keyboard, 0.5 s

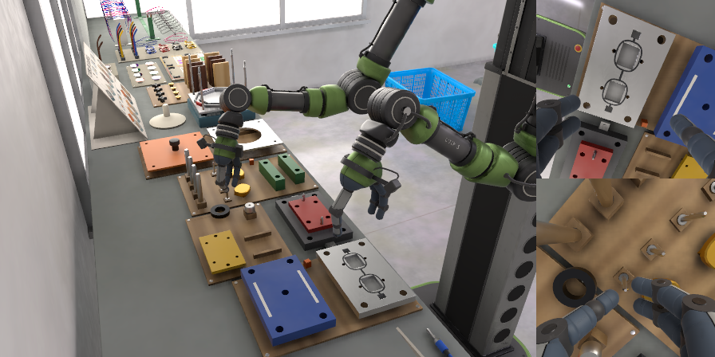R -129 682 1092, -3 100 9, 34 -7 94, 13, tips 0 -15 146, 12 14 146, -12 14 146. L 164 571 767, 1 100 0, -82 1 -57, 88, tips 0 53 146, 12 -52 147, -12 -52 147. Base. Camera 737, -1 52 85, 100 3 0

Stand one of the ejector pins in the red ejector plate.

R> f7 L> x1
